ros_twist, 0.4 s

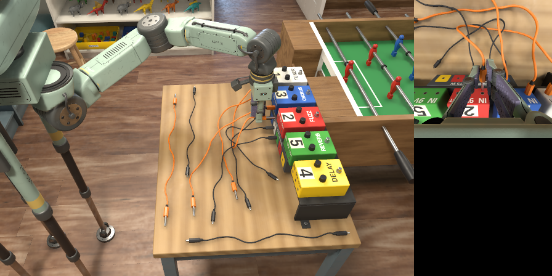R 802 13 118, 5 0 -100, 3 100 0, 12. Base. Camera 583 -745 843, 5 68 -73, 100 -8 0

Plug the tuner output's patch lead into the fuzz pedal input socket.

twist: {linear: {x: 0.045, y: 0.002, z: -0.002}, angular: {x: 0.00, y: 0.00, z: 0.00}}
gripper: {position: 0.000}
cmd_vel: {linear: {x: 0.000, y: 0.000}, angular: {z: 0.000}}
